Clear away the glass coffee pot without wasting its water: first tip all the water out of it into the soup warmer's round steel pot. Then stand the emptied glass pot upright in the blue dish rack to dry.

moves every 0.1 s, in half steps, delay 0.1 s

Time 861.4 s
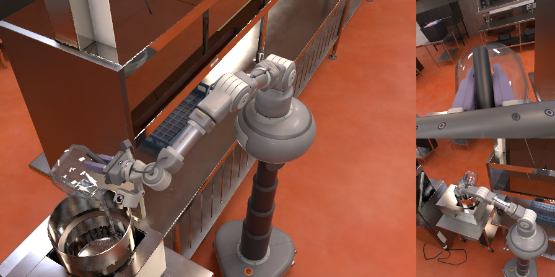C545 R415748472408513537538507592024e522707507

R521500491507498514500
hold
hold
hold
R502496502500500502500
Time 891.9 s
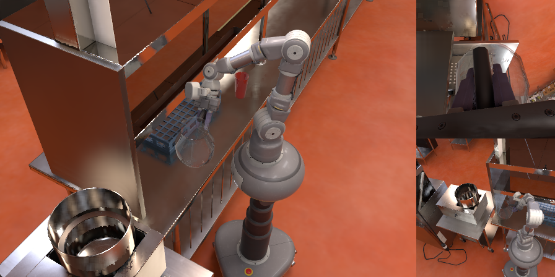C545 R500805568481584449595503469024e584716584

R500550500e502552500
R502560500e498556500
R500568500e494556500
R500568500e494556500
R500562500e498558500
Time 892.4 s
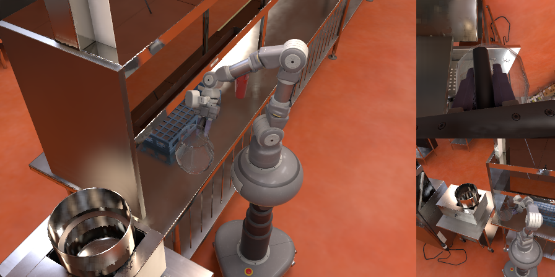C545 R500817568481584449595503469024e584725584

R502558500e502560500
R502556500e504560500
R502556500e504560500
R500556500e502560500
R500554500e504560500
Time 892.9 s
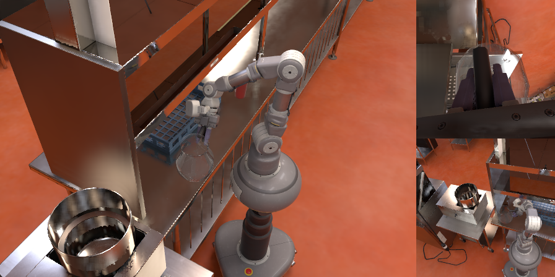C545 R500829568481584449595503469024e583737584

R500556500e502560500
R500558500e502560500
R502558500e502560500
R502556500e504560502
R502554500e504560502
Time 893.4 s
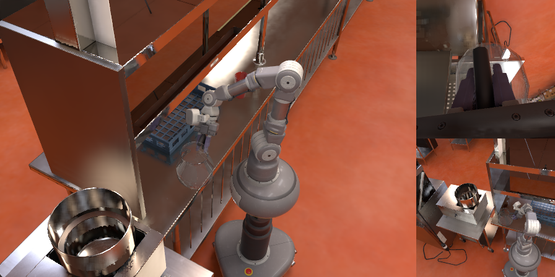C545 R500841568481584449595503469024e583749584

R500554500e502560500
R500558500e500560500
R500558500e502560500
R500558500e502560500
R500558500e502560500
